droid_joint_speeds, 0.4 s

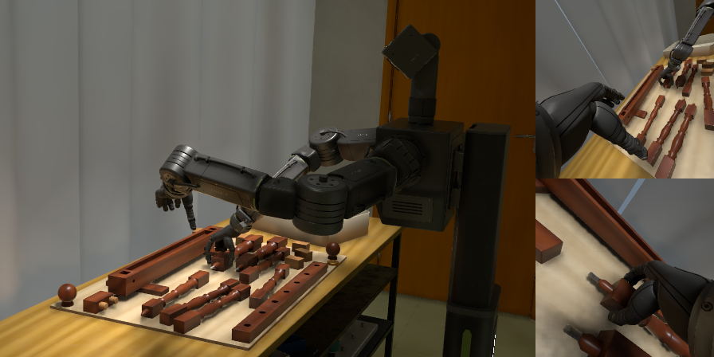R joints 84 20 -119 81 43 -49 91, 603 -70 32, 0 0 -100, 100 0 0, 49, tips 13 9 105, 20 71 105, 5 70 105, -8 34 55, -18 33 50. L joints 45 81 -38 93 126 -62 -33, 493 362 275, 0 -40 -92, -77 59 -25, 81, tips 13 10 103, 18 -89 104, 3 -90 105, -11 -90 102, -24 -88 86. Torso joints 747. Base. Camera -234 1720 658, 36 -91 -19, -93 -37 4

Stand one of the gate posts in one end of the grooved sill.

[0.00, 0.00, 0.00, 0.00, 0.01, -0.01, 0.00, 0.54, 0.000, 0.014, 0.000, 0.000, -0.015, 0.000, 0.000, -0.018, 0.000, 0.000, 0.000, 0.000, 0.000, 0.000, 0.000, 0.00, 0.00, 0.00, 0.00, 0.00, 0.00, 0.00, 0.00, 0.000, 0.000, 0.000, 0.000, 0.000, 0.000, 0.000, 0.000, 0.000, 0.000, 0.000, 0.000, 0.000, 0.000, 0.000, 0.000, 0.000, 0.000, 0.000]
